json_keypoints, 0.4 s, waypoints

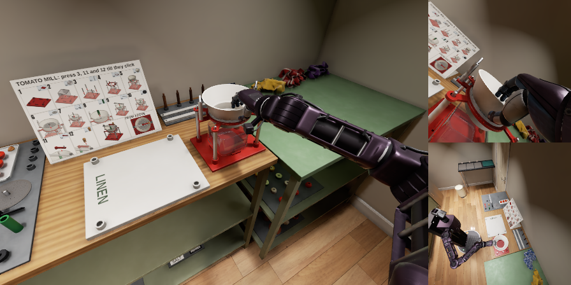R 608 -216 214, 56 9 -82, 81 17 57, 30, tips 13 18 104, 18 61 106, 3 61 105, -10 61 102, -23 63 92. Base. Head -14 41. Camera 133 -23 530, 73 -18 -66, -24 -97 0
{"arm": {"points": [540.5, -226.9, 312.7, 587.5, -220.2, 199.7, 627.8, -211.7, 228.0], "thumb": [12.7, 18.1, 104.4], "index": [17.9, 60.6, 105.7], "middle": [2.9, 60.7, 105.2], "ring": [-10.4, 60.8, 102.1], "little": [-22.8, 63.0, 91.6]}, "base": [0.0, 0.0, 0.000], "head": [-0.244, 0.715]}

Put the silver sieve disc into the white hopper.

{"arm": {"points": [523.1, -198.0, 361.9, 568.6, -187.4, 249.8, 598.5, -178.0, 268.8], "thumb": [12.7, 24.6, 103.4], "index": [17.9, 55.0, 104.8], "middle": [3.0, 58.6, 105.2], "ring": [-10.4, 58.8, 102.1], "little": [-22.8, 61.0, 91.6]}, "base": [-0.2, -0.1, 0.000]}
